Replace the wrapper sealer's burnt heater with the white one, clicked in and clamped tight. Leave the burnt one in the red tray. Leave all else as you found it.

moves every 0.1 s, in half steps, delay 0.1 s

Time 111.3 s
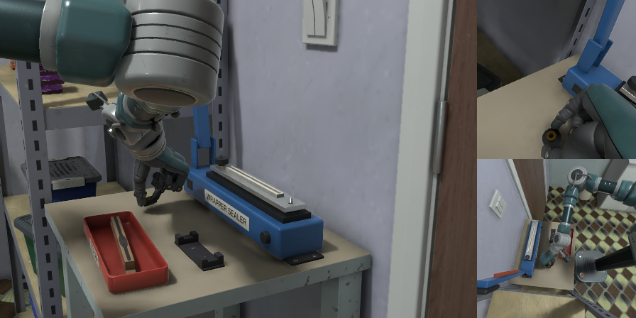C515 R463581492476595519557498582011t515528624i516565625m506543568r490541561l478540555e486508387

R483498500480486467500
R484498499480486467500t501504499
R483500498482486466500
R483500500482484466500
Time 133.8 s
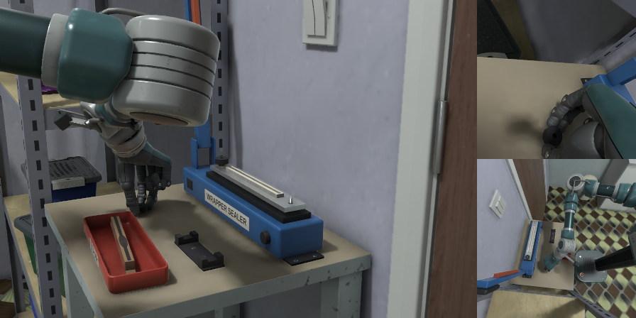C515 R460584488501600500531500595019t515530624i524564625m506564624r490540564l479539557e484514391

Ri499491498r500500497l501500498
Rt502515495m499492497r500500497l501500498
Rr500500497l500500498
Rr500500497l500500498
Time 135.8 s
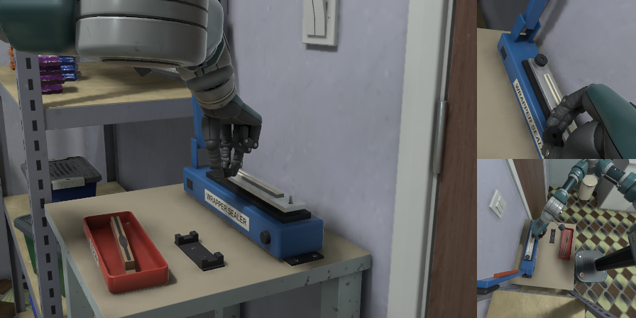C515 R503559459500600500544500590018t515530624i524563625m506563625r490542556l478542551e484497356

R582488446500506500500
R571490452499506498500
R560494460t500516495r500501500
R544502469499504498500
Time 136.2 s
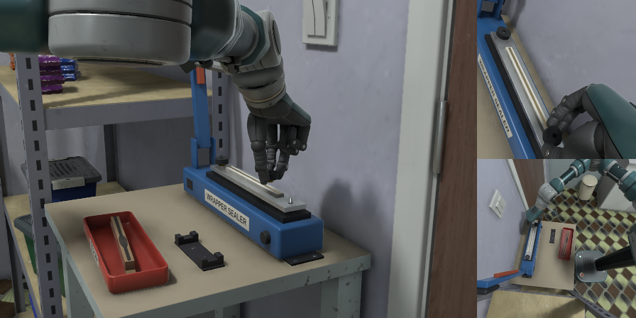C515 R519558449500600500547500588018t515531624i524563625m506563625r490542556l478542551e482497350

R530510480
R514512489500502500500
R504506495
hold
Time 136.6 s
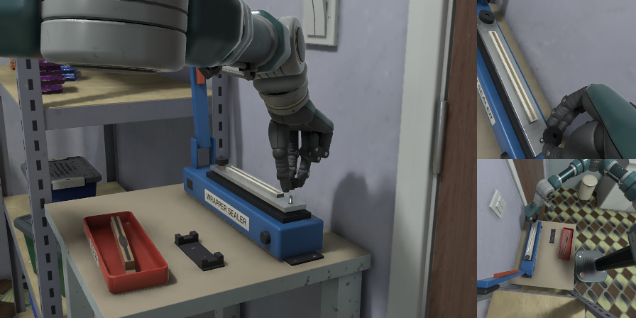C515 R523560446500600500548501587018t514531624i524563625m506563625r490543556l478542551e482498349

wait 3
R497498502
hold
R497498502
R497498502
hold
Rt502516495m499492497
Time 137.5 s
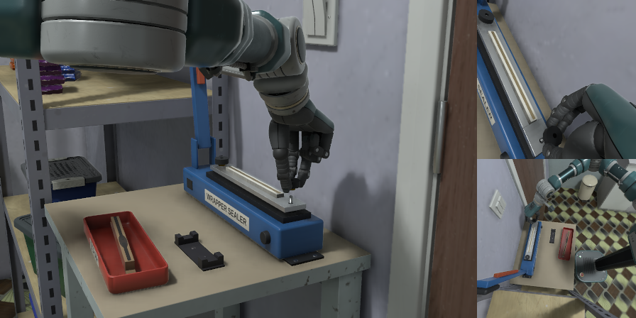C515 R523559446500600499548501587018t514531624i524563625m506563625r490543556l478542551e482497349

hold
R498504501
R497508502
R497510502
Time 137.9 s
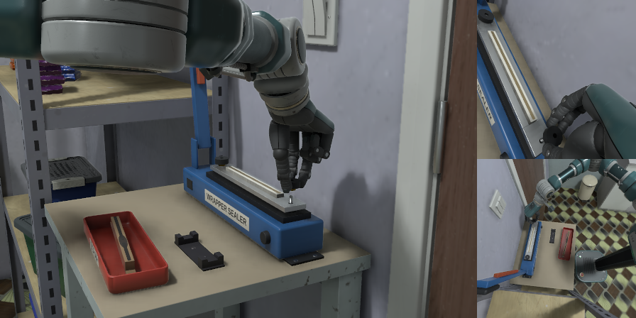C515 R524560446500600499548501587018t515531624i523563625m505563625r490543556l478542551e482498350

R496510501
R497510500
R497510500
R497508500
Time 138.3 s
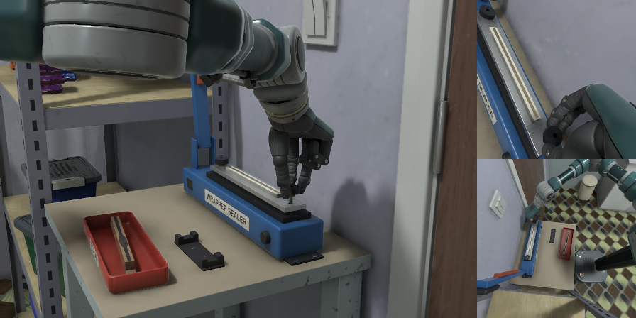C515 R524562446500600499548501587018t515531624i523563625m505563625r490543556l478542551e482499350

R496508501
R496506501
hold
hold
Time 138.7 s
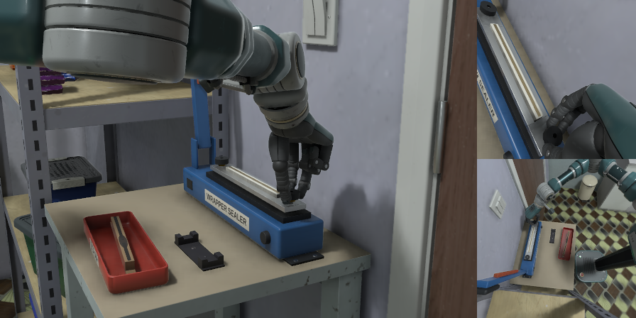C515 R523564446500600499548500587018t515531624i523563625m505563625r490543556l478542551e482499350

R497498500500530500500
R497500500500560500500e500518503
R498498501500570497500t502512496i499494498m500494497e501538512
R498498501502546499500t501504499i500498499m500498499
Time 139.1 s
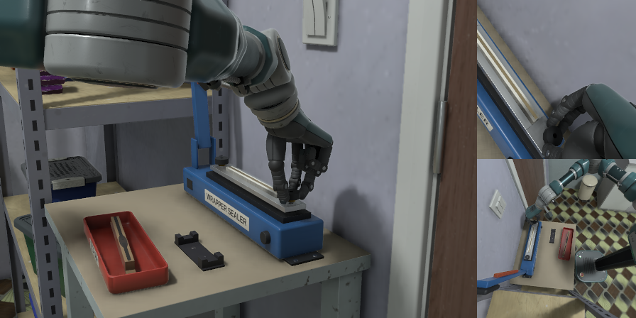C515 R523564446500600500569500572018t515531624i523563625m505563625r490543556l478542551e482500350

R498498501502520499500t500499500i500501500m500501500
Rt500499500
Rt500499500i500502500m500502500
Rt500498500i500503500m500503500
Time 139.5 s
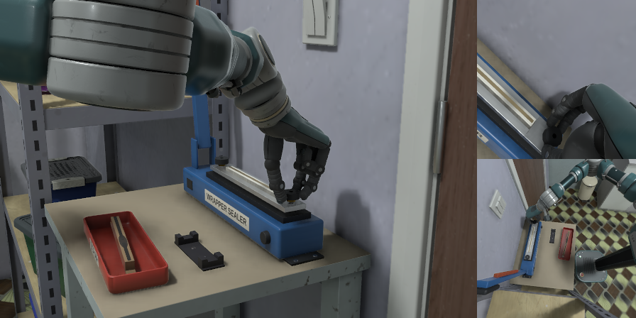C515 R524564446500600500579499561021t515528624i524565625m505564625r490543556l478542551e482504351

Rt500495500i500506500m500506500r500499501l500499501
Rt500495500r500498504l500500503
Ri500503500m501504500r500499504l500499504
Rr500499507l501498506
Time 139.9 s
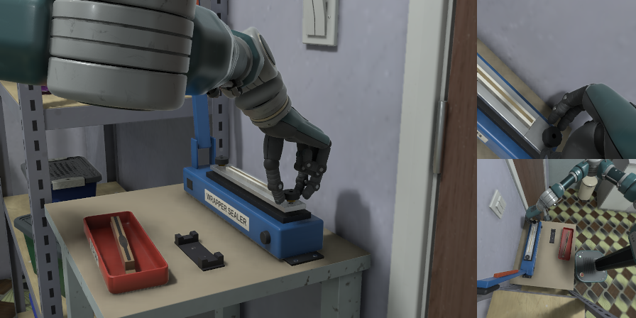C515 R524564446500600500579499561032t515523624i524571625m506570625r490541559l478542554e482504351

R497498500500494500500
R496500501498466501500r500499505l500499502
R494500499498438501500r500500502l500500502e500474493
R495496494500442500500r500500502e498466487
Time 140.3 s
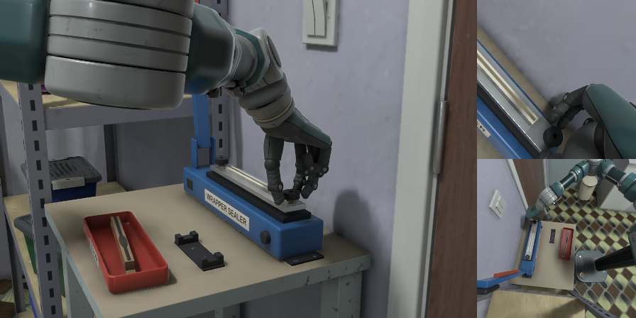C515 R523564446500600499569501573033t515523624i524571625m506571625r490540565l478540558e482504351

R494488485502470499500e495476484
R497492480e493490480
R513494478l501499501
R521498472m500499500
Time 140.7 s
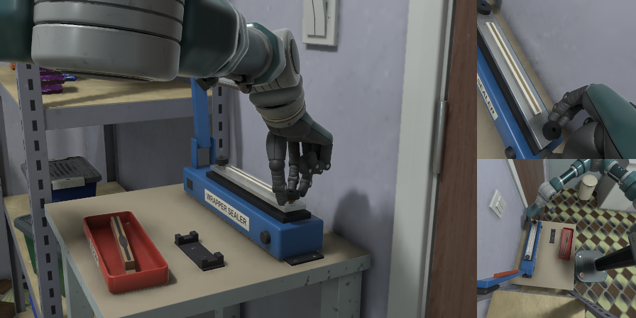C515 R524563443500600500552500585035t515523624i525575625m506572625r490540566l478539559e481498347

R515500466i499496500
R494502465i499494500
R472500469
R456500485i499493499
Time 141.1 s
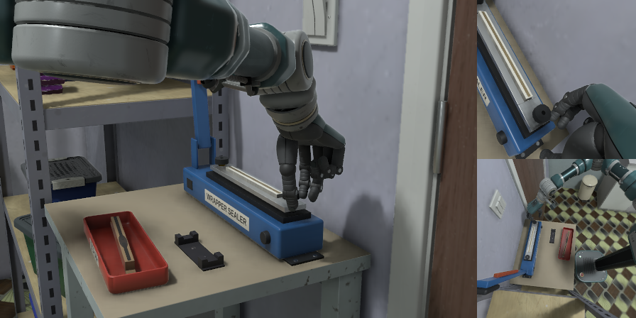C515 R525563436500600500553500585034t515523624i523573626m506571625r490540566l479539560e478498342

R452500506i500494499
R456500521
R462500526i501501500
R470502533i501503500
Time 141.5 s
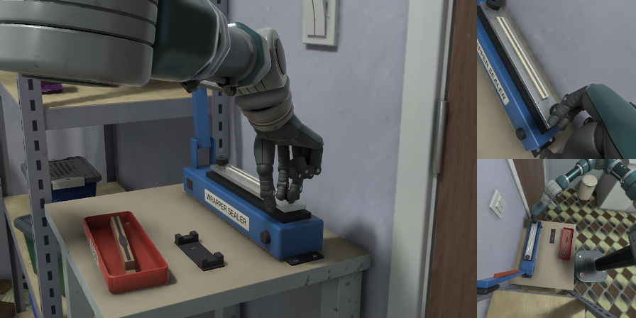C515 R517562438500600500553500585029t515523624i523567625m506567624r490540566l479539560e478498341

R483504540i501504500m501505502
R503504540m501507502
R522504529m501509503
R534502509m500509503
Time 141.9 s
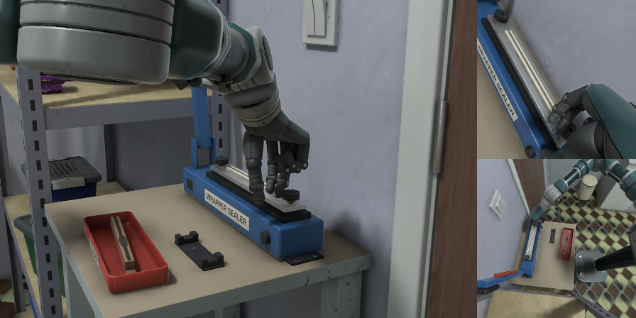C515 R516563446500600500552500585032t515523624i524571625m507569625r490540566l479539560e481499347

R538500491m499506502
R536498478
R534498475m499500500
R524498472m500497499
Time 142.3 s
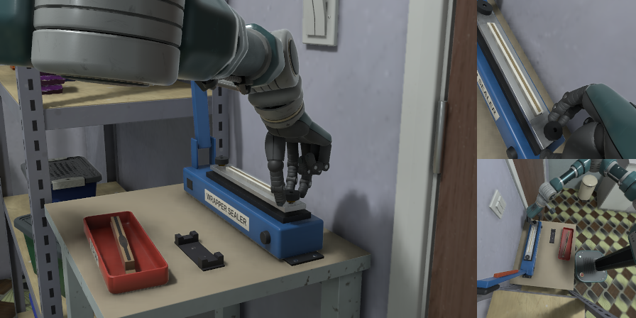C515 R524563443500600500553500585038t515523624i525575625m506576627r490540566l479539560e481499347

R513500468i498495500m500496499
R492500466i498494500
R472500469i499493499
R458500487i500493499
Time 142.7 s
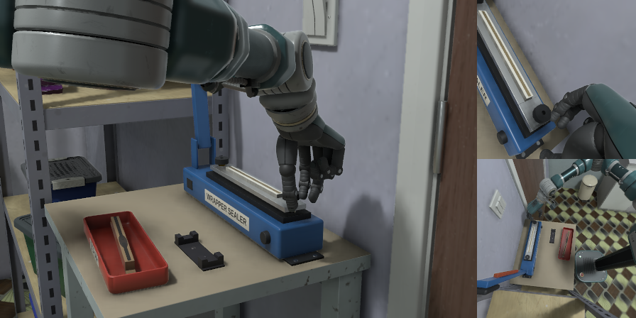C515 R525563436500600500553500585035t515523624i523572626m506572626r490540566l479539560e478499342

R453500508i500495499e497494492
R456500521
R462500526i500502500
R468502531
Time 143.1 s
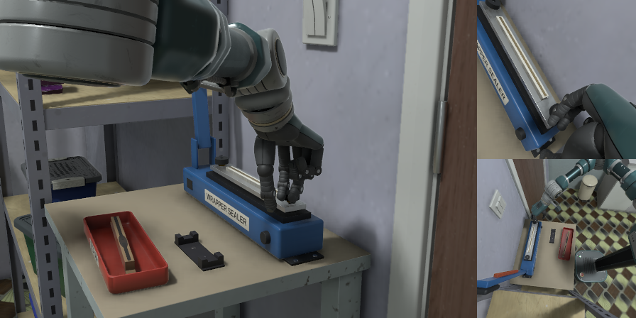C515 R518563437500600500553500584030t515523624i523567625m505568624r490540566l479539560e478498341

R481502542i501503500
R501504542m501507502
R521504532i501501501m501509503
R534504509m501510503
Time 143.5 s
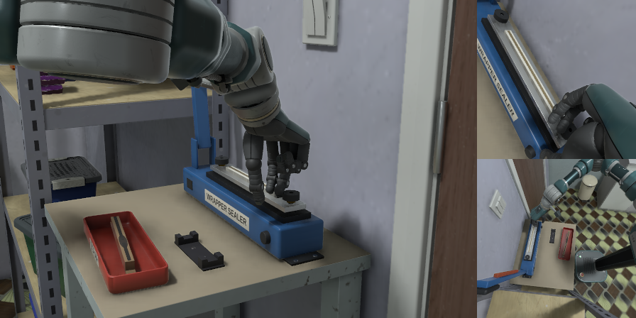C515 R516563446500600500553500585032t515523624i524571625m507568624r490540566l479539560e481499347

R539502488m500508502
R538498477
R534498475m500499500
R525498474m500496499
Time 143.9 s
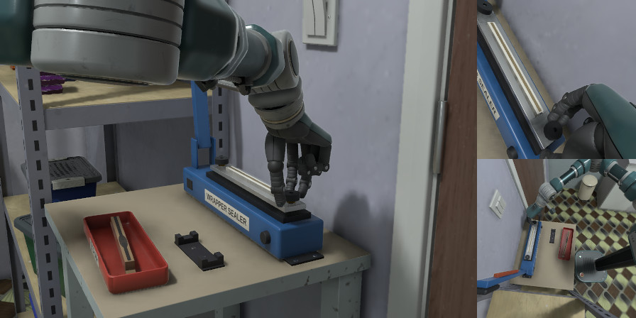C515 R524563443500600500553500585038t515523624i525575626m507576626r490540566l479539560e481499347

R513498468i498496499m500495499
R492498466i498494498
R470498470
R458500487i499494499
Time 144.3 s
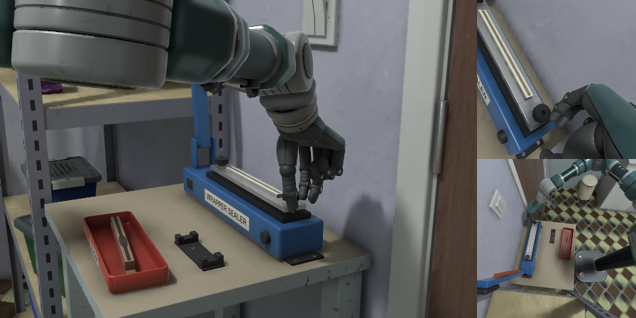C515 R525563437500600500553500585035t515523624i523573625m507571626r490540566l479539560e479499343

R455500506i500496500
R457500522
R462500526i501501500
R470500533i501503500e510496520
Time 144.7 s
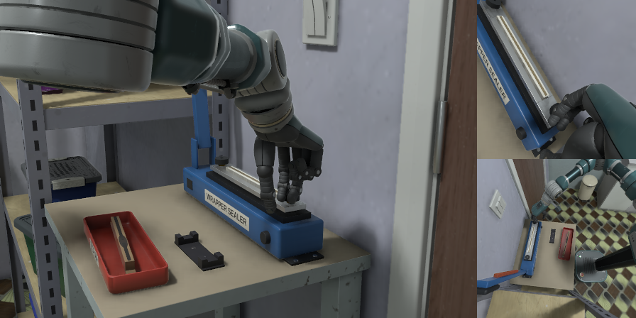C515 R517563438500600500553500585030t515523624i523568625m506566624r490540566l479539560e478499341

R484502542m500506501
R503502540m500507502
R522504529i500501501m500509503
R534502509m500510503
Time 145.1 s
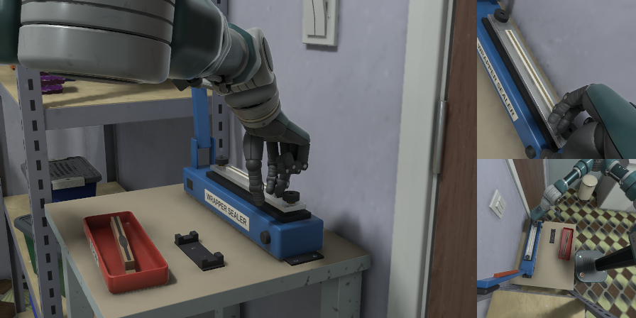C515 R516563446500600500553500585032t515523624i524571625m507568624r490540566l479539560e481499347

R540502490m500508502
R539500476
R535500474m500499500
R528498471m500496499
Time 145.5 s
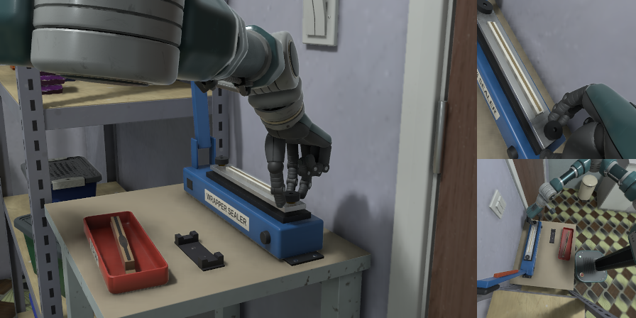C515 R523564443500600500553500585038t515523624i524574626m507576626r490540566l479539560e481499348

R515498466i499495499m500495499
R504498472i499494498
R496498485i500494499
Ri500499500
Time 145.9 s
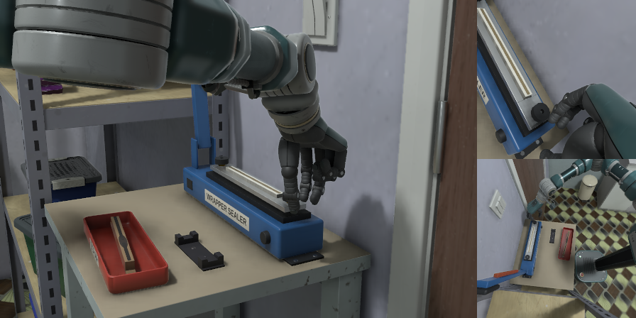C515 R527564437500600500553500585033t515523624i523570625m507571625r490540566l479539560e479499344

hold
Ri500501500
Ri500501500
R493498498
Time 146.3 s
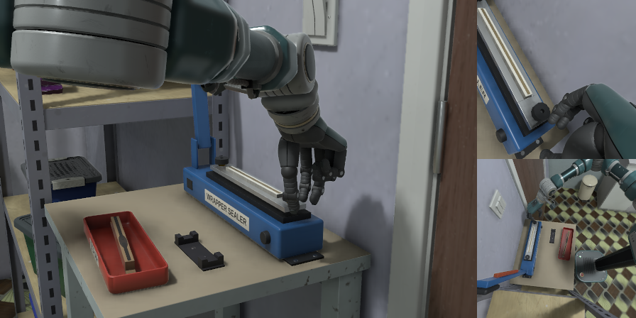C515 R527564437500600500553500585033t515523624i523570625m507571625r490540566l479539560e479499344

R478498491
R463498488
R454498499
R452498516
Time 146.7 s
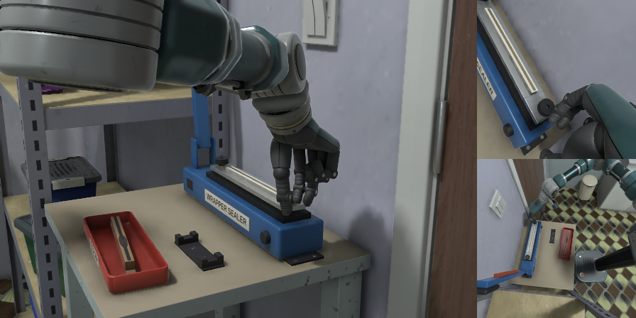C515 R523564435500600500553500585033t515523624i523570625m507571625r490540566l479539560e478499341

R455500526i502502501
R461502532
R470502540e513498528
R486502545m501506502e516496535
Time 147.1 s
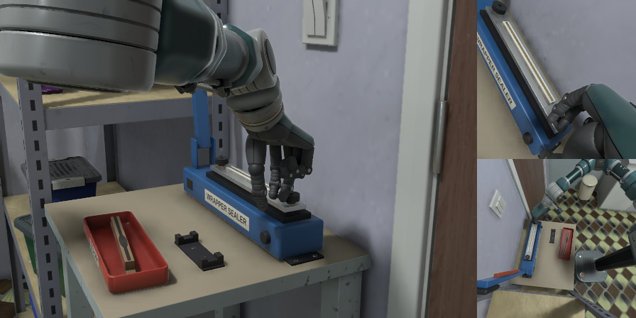C515 R514563441500600500553500585031t515523624i524571626m506566624r490540566l479539560e479499343

R512502536i499500499m500507502
R530502517
R538500497m499500500
R540498480i500502501m500498500
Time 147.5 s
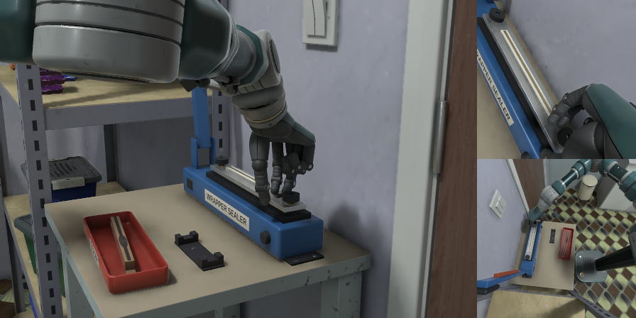C515 R518564446500600500553500585033t515523624i524568624m506573626r490540566l479539560e481499348

R541500474i500503501m500497499
R536500471m500496499
R523498468i499498500m500497499
R512498473i499496499m500499500
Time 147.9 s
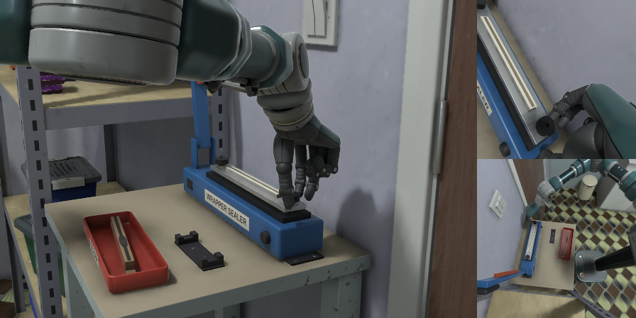C515 R526564441500600500553500585035t515523624i524574626m506571625r490540566l479539560e481499347

R514498499i500495499
R518498527i500498500m500501500
R494500539i500500501
R468500534500498500500t500502500i500498500m500497500
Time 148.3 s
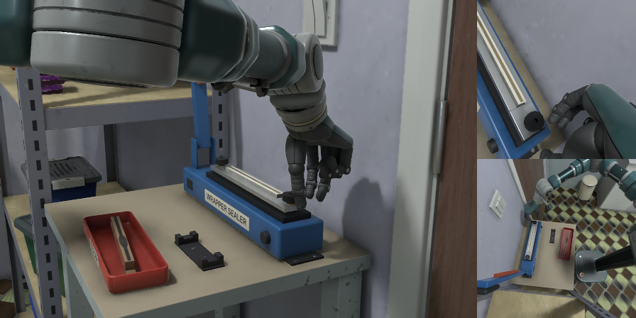C515 R530564442500600500553500585033t515523624i524570625m506571625r490540566l479539560e481499348

R462502519500494500500t500504500i500495500m500495500
R472502509500490500500t500504500i500494500
Rt500504500i500495500m500495500
R494500502t500504500
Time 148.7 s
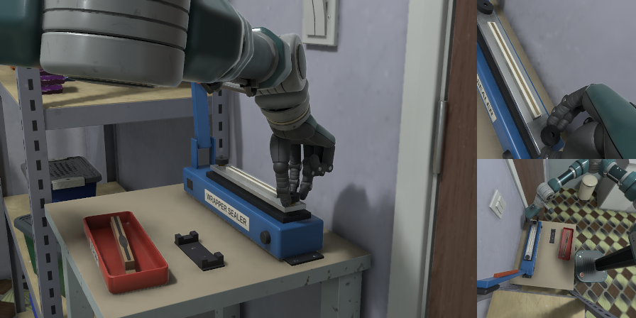C515 R524564446500600500549501587025t515526624i524566626m506566625r490540566l479539560e482500350

Ri500500499
Rt500503499i500496499m500499499r500500499l500500499
Rt502516495i499490497m500493497r500500497l500500498
Rt503528489i498484495m499486494l501500497
Rt504531487i497482494m499484493r500500497
